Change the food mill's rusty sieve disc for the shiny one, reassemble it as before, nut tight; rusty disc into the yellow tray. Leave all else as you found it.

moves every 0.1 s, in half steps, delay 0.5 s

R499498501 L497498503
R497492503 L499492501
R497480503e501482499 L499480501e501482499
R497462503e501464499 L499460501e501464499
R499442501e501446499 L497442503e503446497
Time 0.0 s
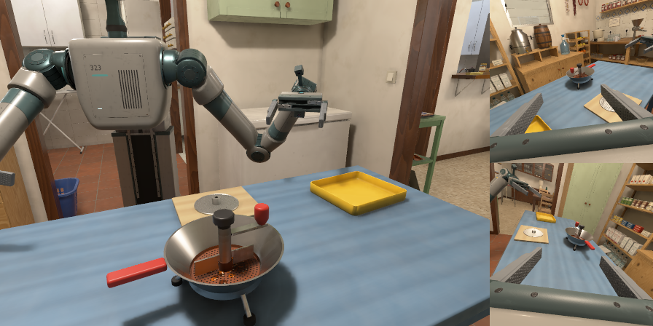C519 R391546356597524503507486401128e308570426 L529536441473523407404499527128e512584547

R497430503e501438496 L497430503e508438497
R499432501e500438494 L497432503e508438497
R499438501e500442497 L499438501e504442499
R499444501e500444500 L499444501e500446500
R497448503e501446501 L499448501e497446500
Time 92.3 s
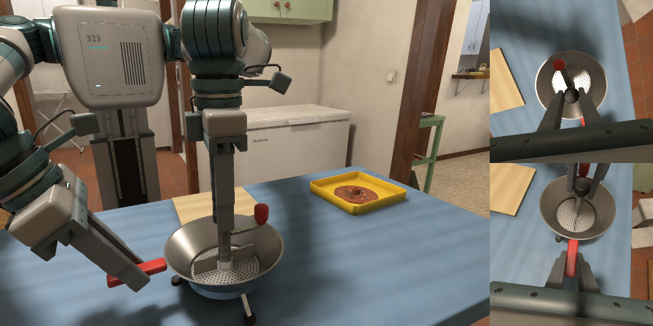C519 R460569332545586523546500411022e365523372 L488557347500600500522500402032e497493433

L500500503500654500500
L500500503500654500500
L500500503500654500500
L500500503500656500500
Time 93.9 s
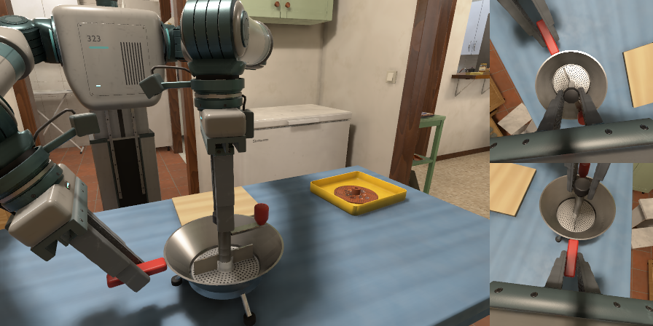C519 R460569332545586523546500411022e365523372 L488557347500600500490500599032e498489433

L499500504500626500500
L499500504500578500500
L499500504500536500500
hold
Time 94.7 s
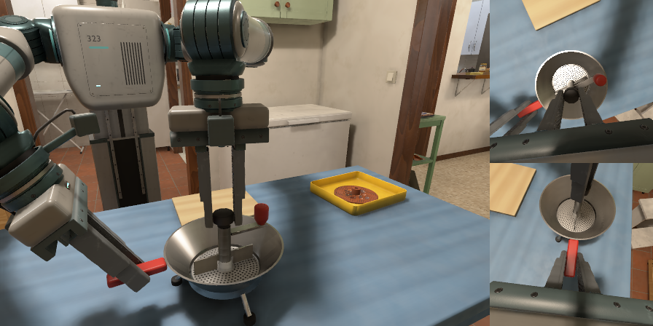C519 R460569332545586523546500411022e365523372 L488557347500600500600500509032e498487433

L501498504
hold
L500498503500488500500
L500498503500452500500
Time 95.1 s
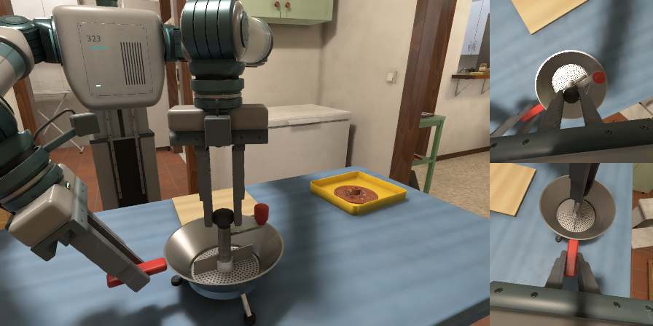C519 R460569332545586523546500411022e365523372 L488557347500600500600500504032e498487433

L500498503500410500500
L500498503500380500500
L500498503500366500500
L500500503500362500500e487514496
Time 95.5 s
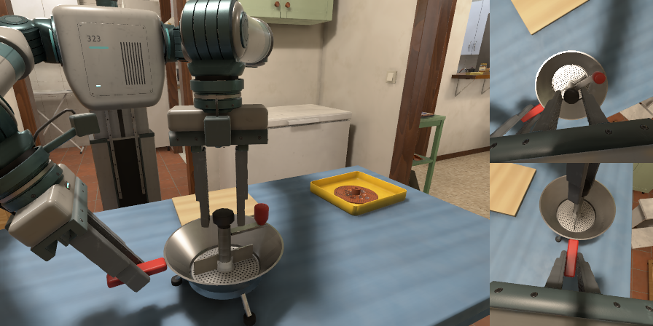C519 R460569332545586523546500411022e365523372 L488557347500600500600500504042e498487433

L501500504500360500500
L500500506500360500500
L500498503499360499500
L500496503497360500500
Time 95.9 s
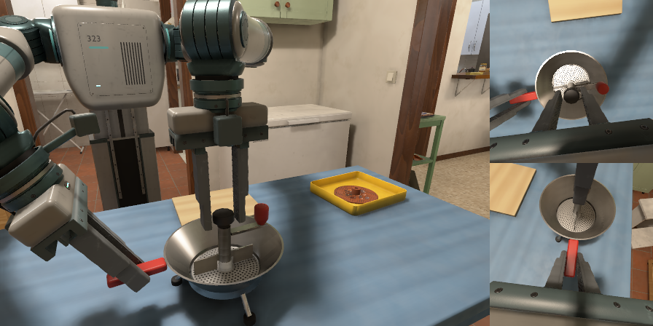C519 R460569332545586523546500411022e365523372 L488557347500600500587500549042e498487433

L500498503497360500500
L500498503499360501500
L500498503499360501500
L500498503500360500500
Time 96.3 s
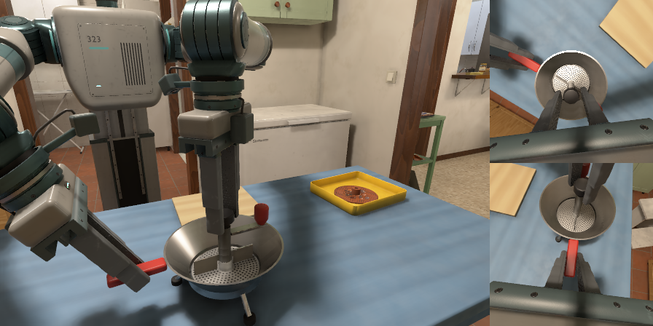C519 R460569332545586523546500411022e365523372 L488557347500600501529499596042e497489432

L499498504500360500500
L500498506500360500500
L501500504500360500500
L501500504500360500500
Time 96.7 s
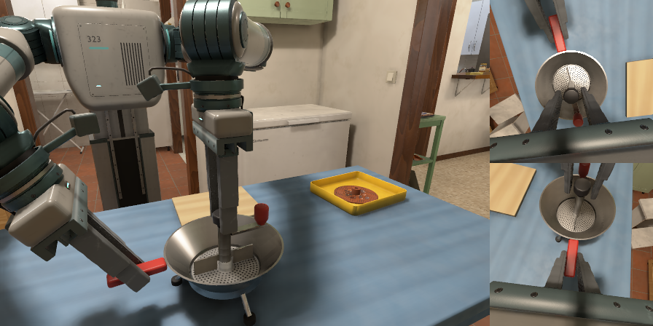C519 R460569332545586523546500411022e365523372 L488557347500600500454500589042e498489433

L500500503500360500500
L499498504500360500500
L499498504499360499500
L500498503499360499500
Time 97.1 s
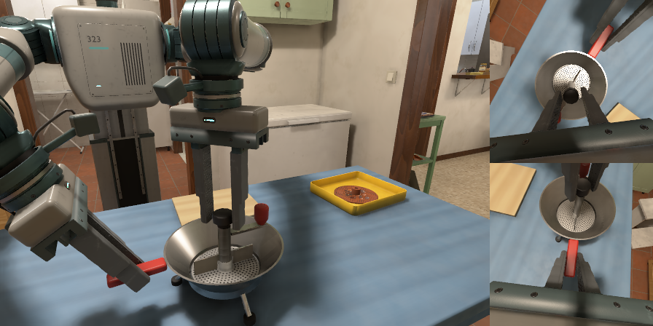C519 R460569332545586523546500411022e365523372 L488557347500600500405500531042e497490433

L500498503499362499500
L501498504500362500500e487512496
L500498503499360501500
L500500503499360501500
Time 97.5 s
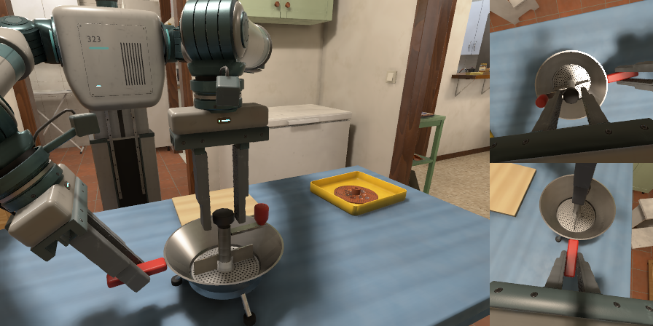C519 R460569332545586523546500411022e365523372 L488557347500600500410500455042e497490432

L500498503500370500500
L501498504500408500500
L501498504500448500500
hold
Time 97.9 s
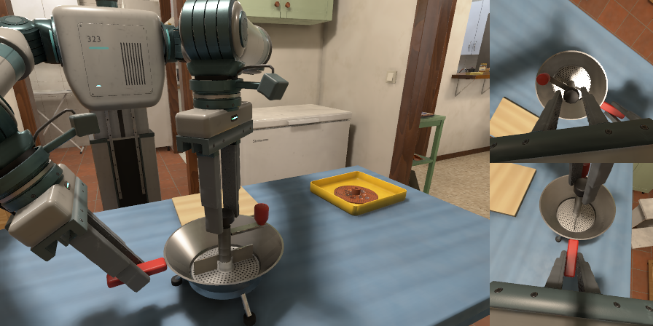C519 R460569332545586523546500411022e365523372 L488557347500600500466500406042e497491433

hold
hold
L499500504500500500460
L499500504500500500460
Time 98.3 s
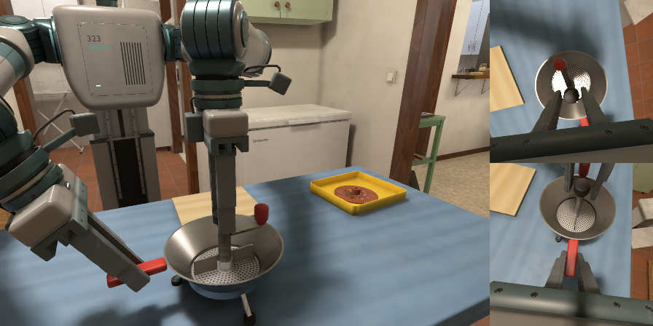C519 R460569332545586523546500411022e365523372 L488557347500600500531500405042e497493433

L499498504500500500460
L499498504500502500490
L499498504500512500490
L499498504500552500490
L499498504500594500500
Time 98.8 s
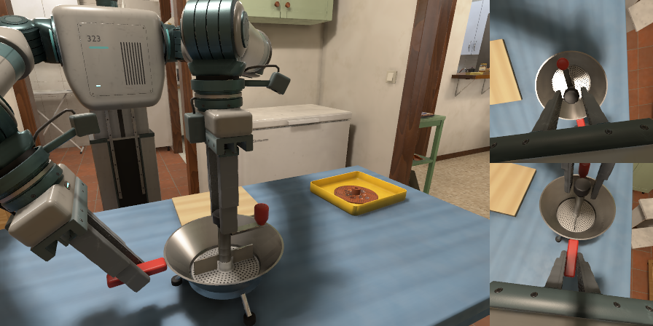C519 R460569332545586523546500411022e365523372 L488557347500600500536500407042e497493433

L499500504500628500500
L499500504500644500500
L499498504500650500500
L499498504500650500500
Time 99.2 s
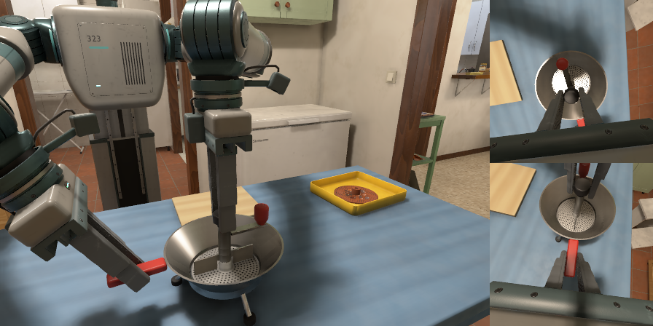C519 R460569332545586523546500411022e365523372 L488557347500600500533500406032e497493433

L499498504500650500500
L499498504500650500500
L499498504500652500500
L499498504500652500500
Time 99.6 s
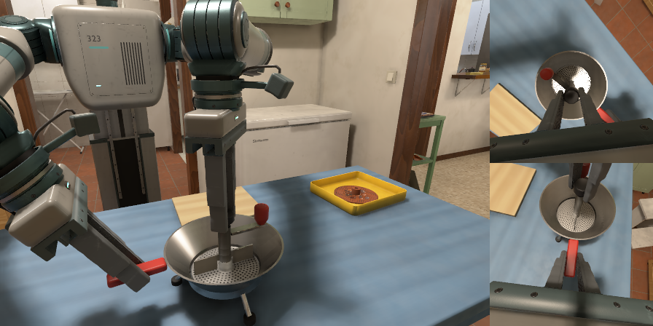C519 R460569332545586523546500411022e365523372 L488557347500600500468500405032e498492433

L499498504500652500500
L499500504500650500500
L499500504500650500500
L499500504500650500500
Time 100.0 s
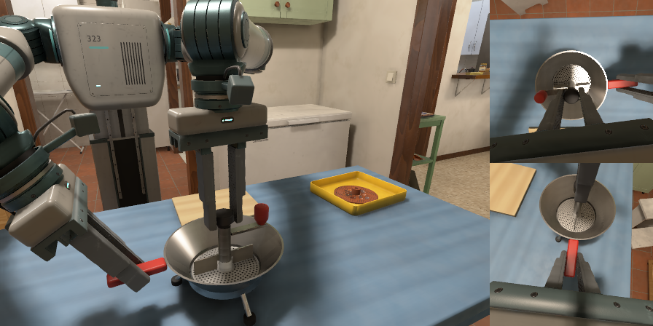C519 R460569332545586523546500411022e365523372 L488557347500600500409500459032e498491433

L499500504500652500500
L499500504500652500500
L500498503500652500500
L500498503500650500500
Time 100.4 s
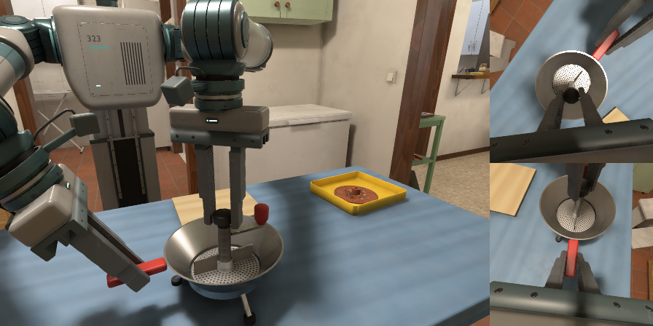C519 R460569332545586523546500411022e365523372 L488557347500600500408500540032e498490433

L500498503500650500500
L500498503500650500500
L500498503500650500500
L500498503500646500500
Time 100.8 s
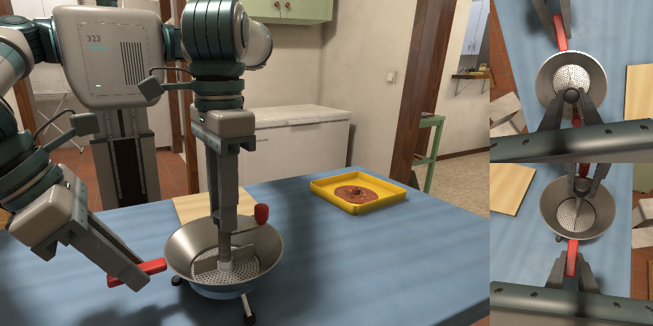C519 R460569332545586523546500411022e365523372 L488557347500600500467500594032e498489433

L500498503500628500500
L500498503500610500500
L500498503500598500500
L499498504500586500500
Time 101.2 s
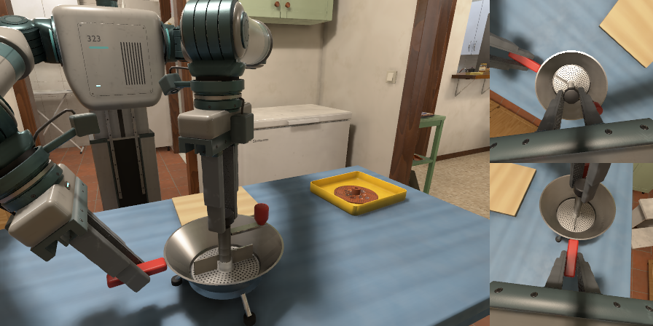C519 R460570332545586523546500411022e365523372 L488557347500600500548500588032e497488432

L499498504500562500500
hold
L500500503499518501500
hold
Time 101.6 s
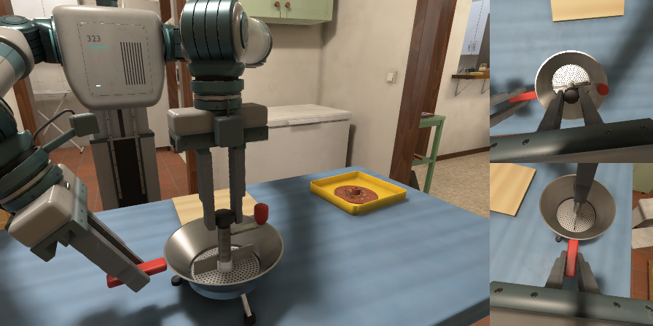C519 R460570332545586523546500411022e365523372 L488557347500600500593500537032e497488432

hold
R501504504499498501540 L500500503500506500532
R501504504500498500540
R501504504500498500540
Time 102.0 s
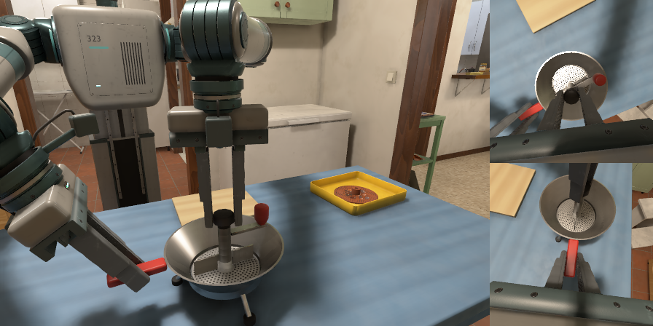C519 R460570333545586523545500411022e365523372 L488557348501600501600499508032e497487432

R500504503500500500540
R500504503499500501540
R500500503499500501524
hold
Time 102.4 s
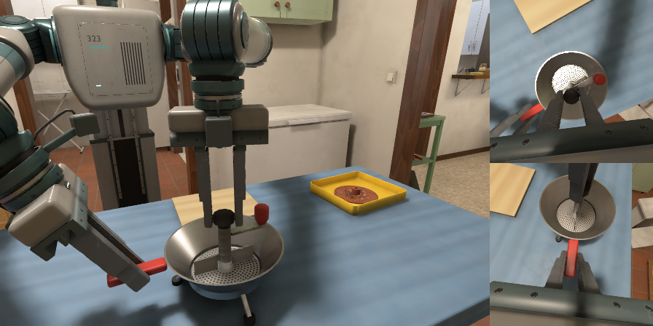C519 R460570333545586523545500411022e365523372 L488557347500600500600500506050e498488433

R499478504 L497478506
R499454504 L499450507497498500500
R492430506e504476490 L506434514493492499500
R482420510 L516436530483482497500e572484546
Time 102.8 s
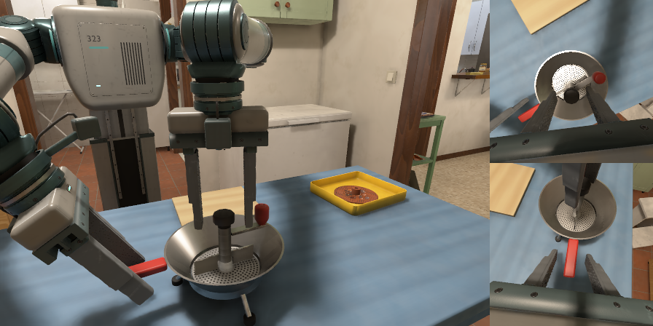C519 R460571333545586523545500411062e365523373 L489558347500600501600500504064e497488432

R472420517 L524446544476472496500
R458430526 L533460555469464497500
R439442536 L537474565462458499500
R420454542 L540486570458454500500
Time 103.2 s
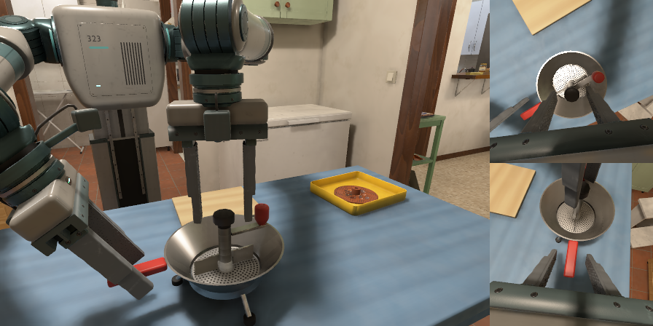C519 R460567333545587522545500411064e365523372 L488554347500600500600500504064e498486433

R401458549 L536492569458456503500
R394458553 L530494561465462505500
R400464550 L519496541476476504500
R418472543503498500500e432514503 L509498523
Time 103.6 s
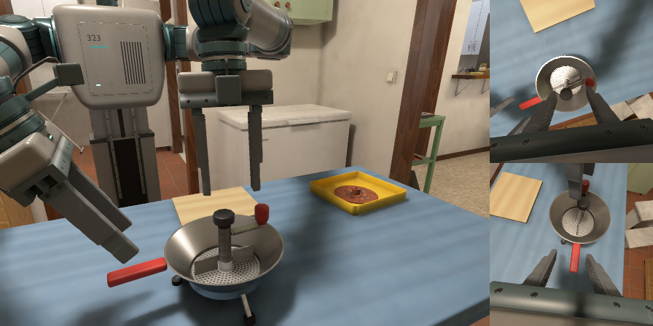C519 R455555335545587522545499411064e361520370 L492545353504599487598499520064e512483442

R448482527 L503498508496496501500
hold
hold
hold
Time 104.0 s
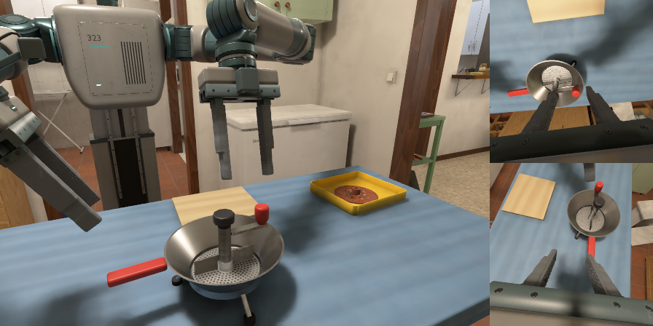C519 R441548343545587521545499411064e346522370 L499544364509594466591507542064e530486460

R499498504 L500498503
hold
hold
hold
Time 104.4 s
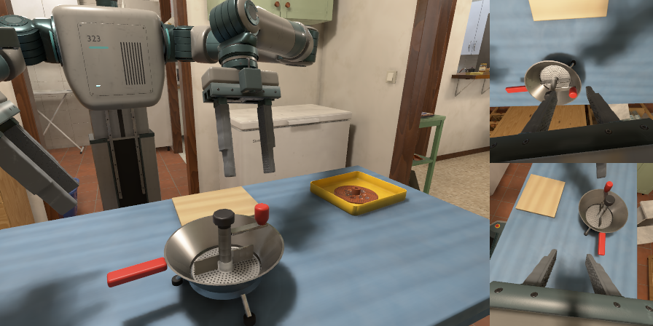C519 R432545347545587522545500411064e336524370 L499544365509593463589509544064e534488465

R499500501 L501500504
hold
hold
hold
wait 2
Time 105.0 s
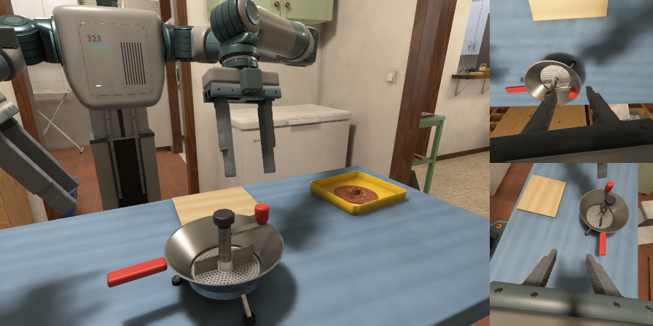C519 R432545347545587523546500411064e336524370 L499544365509593464589509544064e534488465

hold
hold
hold
hold
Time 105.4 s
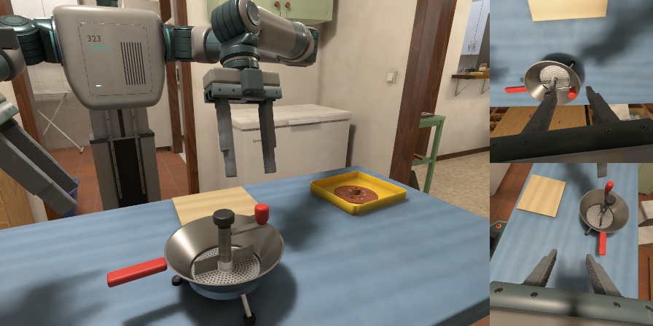C519 R432546347545587523546500411064e336524370 L500544365509593464589509544064e534488465

hold
hold
hold
hold
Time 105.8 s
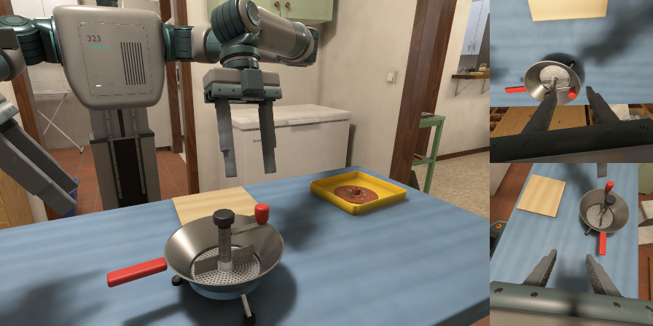C519 R432546347545587523546500411064e336524370 L500544365509593464589509544064e534488465

hold
hold
hold
hold
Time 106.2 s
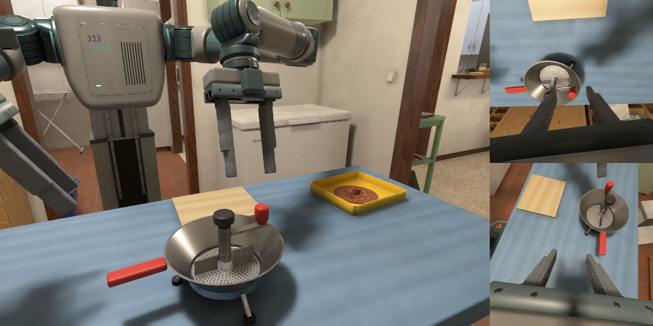C519 R432546347545587523546500411064e336524370 L500544365509593464589509544064e534488465

done
